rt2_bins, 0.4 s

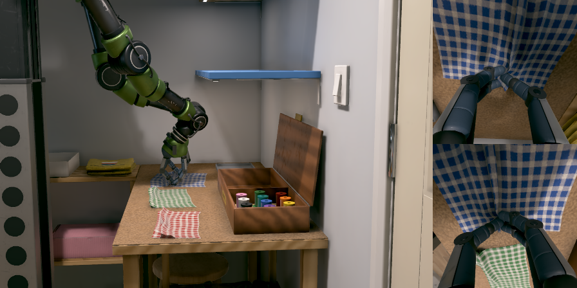R 372 113 15, 0 0 -100, 100 -4 0, 0, tips 0 -11 143, 12 -2 145, -12 -1 144. L 382 302 18, 1 -1 -100, -100 4 -1, 0, tips 0 1 144, 12 -8 147, -12 -10 144. Base. Camera 364 -1769 410, 8 99 -14, 100 -8 -1

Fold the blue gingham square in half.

0 131 130 147 128 112 128 255 128 128 128 128 128 128 128 128 128 130 126 146 129 111 128 255 128 128 128 128 128 128 128 128 128 128 128 128
